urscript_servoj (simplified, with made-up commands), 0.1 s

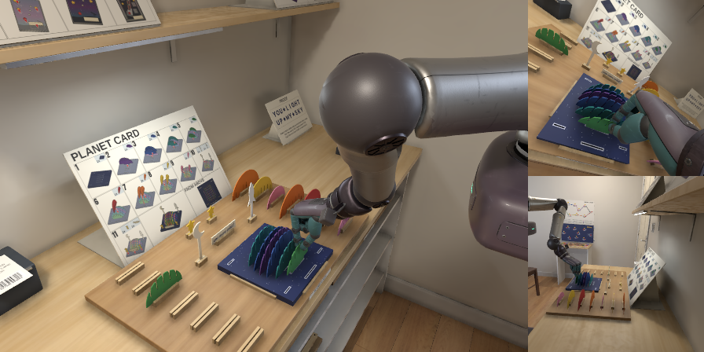R joints -54 88 -40 123 -1 -51 69, 451 32 89, 12 2 -99, 98 -14 12, 0, tips 16 40 124, 18 52 126, 6 44 65, -10 42 57, -22 41 52. Torso joints 886. Base. Camera 151 656 632, 48 -74 -48, -84 -55 1
servoj([-0.9480, 1.5347, -0.6931, 2.1424, -0.0096, -0.8975, 1.2107])
rq_move(255)
set_thumb([0.016, 0.040, 0.124])
set_index([0.018, 0.052, 0.126])
set_middle([0.006, 0.044, 0.065])
set_ring([-0.010, 0.042, 0.057])
set_little([-0.022, 0.041, 0.052])
set_torso([0.886])
set_base([0.000, 0.000, 0.0000])

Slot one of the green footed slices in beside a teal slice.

servoj([-0.9493, 1.5332, -0.6932, 2.1425, -0.0096, -0.8955, 1.2104])
set_thumb([0.017, 0.047, 0.122])
set_index([0.018, 0.045, 0.124])
set_middle([0.007, 0.044, 0.065])
set_ring([-0.010, 0.041, 0.058])
set_little([-0.021, 0.041, 0.053])
set_base([0.000, 0.000, 0.0001])
